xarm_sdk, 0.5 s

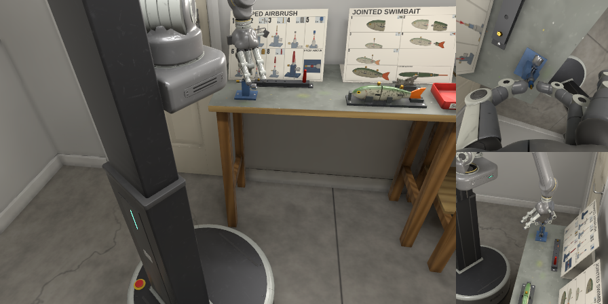R 509 209 927, -2 -4 -100, -45 -89 4, 15, tips 0 -20 158, 30 124 157, 0 18 160, -30 124 157. Base. Camera -343 -645 1471, 51 60 -62, 73 -68 -7
arm.set_servo_cartesian([509.3, 208.6, 927.1, 177.5, 0.2, -26.7])
arm.set_gripper_position(82)
arm.move_thumb(0.0, -20.2, 158.0)
arm.move_index(30.3, 123.6, 157.5)
arm.move_middle(0.0, 17.9, 160.4)
arm.move_ring(-30.3, 124.3, 157.1)
base.move(0.0, 0.0, 0.0)

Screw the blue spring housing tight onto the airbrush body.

arm.set_servo_cartesian([512.1, 208.9, 927.6, 177.8, 0.4, 35.1])
arm.set_gripper_position(81)
arm.move_thumb(0.0, -20.1, 158.2)
arm.move_index(30.3, 124.2, 156.8)
arm.move_middle(0.0, 17.9, 160.5)
arm.move_ring(-30.3, 123.5, 157.4)
base.move(0.2, 0.0, 0.0)
